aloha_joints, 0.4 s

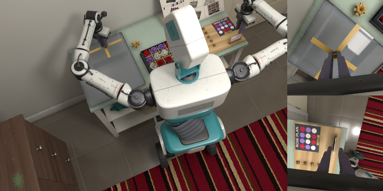R joints 109 79 -106 101 -86 92 -77, 413 -447 127, 0 0 -100, -99 -15 0, 22. L joints 102 50 -97 76 96 -94 -11, 539 360 159, 0 1 -100, -58 -81 -1, 13. Torso joints 280. Base. Camera -426 207 1461, 40 0 -92, -24 -96 -11
[1.776, 0.877, -1.693, 1.322, 1.679, -1.639, -0.184, 0.10, 1.897, 1.376, -1.845, 1.764, -1.497, 1.601, -1.341, 0.17, 0.280, 0.000, 0.000, 0.000]

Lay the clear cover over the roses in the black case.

[1.785, 0.793, -1.671, 1.540, 1.719, -1.631, 0.117, 0.00, 1.897, 1.377, -1.845, 1.765, -1.498, 1.600, -1.341, 0.17, 0.280, 0.000, 0.000, 0.000]
